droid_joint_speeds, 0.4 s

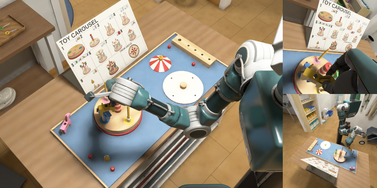R joints 18 -2 -2 116 -41 -115 58, 483 -241 263, 8 2 -100, 21 -98 -1, 3, tips 15 34 124, 16 59 125, 7 45 62, -10 42 56, -22 42 51. Torso joints 891. Base. Camera 392 365 1193, -1 -56 -83, -100 2 1

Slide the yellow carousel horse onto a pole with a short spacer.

[-0.37, 0.25, 0.30, 0.57, 0.63, 0.16, -0.63, 1.00, 0.000, 0.000, 0.000, 0.000, 0.000, 0.000, 0.000, 0.000, 0.000, 0.000, 0.000, 0.000, 0.000, 0.000, 0.000, 0.000, 0.000, 0.000, 0.000]
